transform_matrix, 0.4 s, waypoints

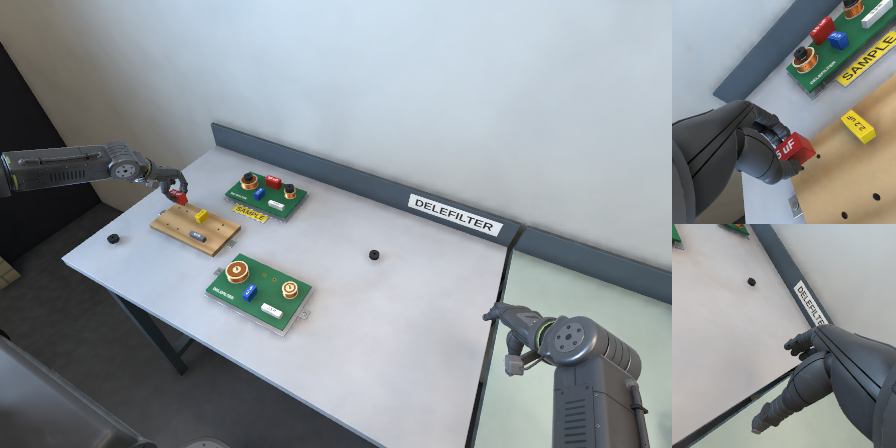R 524 -473 153, 0 0 -100, 86 50 0, 81, tips 13 -10 103, 18 89 104, 3 90 105, -11 90 102, -24 88 86. L 600 402 70, 0 -1 -100, -100 0 0, 18, tips 13 -23 104, 20 -53 105, 5 -53 105, -8 -33 49, -18 -33 44. Base. Camera 144 -328 731, 62 30 -72, 46 -89 2
right matrix: -0.502 0.865 0.000 0.524 0.865 0.502 0.003 -0.473 0.003 0.001 -1.000 0.153; gripper: 0.081; thumb: 0.013 -0.010 0.103; index: 0.018 0.089 0.104; middle: 0.003 0.090 0.105; ring: -0.011 0.090 0.102; little: -0.024 0.088 0.086
left matrix: 0.004 -1.000 -0.004 0.600 -1.000 -0.004 -0.005 0.402 0.005 0.004 -1.000 0.070; gripper: 0.018; thumb: 0.013 -0.023 0.104; index: 0.020 -0.053 0.105; middle: 0.005 -0.053 0.105; ring: -0.008 -0.033 0.049; little: -0.018 -0.033 0.044
base: 0.000 0.000 0.000

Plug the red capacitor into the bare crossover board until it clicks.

right matrix: -0.502 0.865 -0.001 0.524 0.865 0.502 0.004 -0.473 0.004 0.001 -1.000 0.153
left matrix: 0.005 -1.000 0.001 0.594 -1.000 -0.005 0.001 0.373 -0.001 -0.001 -1.000 0.088; gripper: 0.003; thumb: 0.014 -0.034 0.101; index: 0.019 -0.046 0.103; middle: 0.005 -0.049 0.103; ring: -0.008 -0.034 0.047; little: -0.018 -0.034 0.043
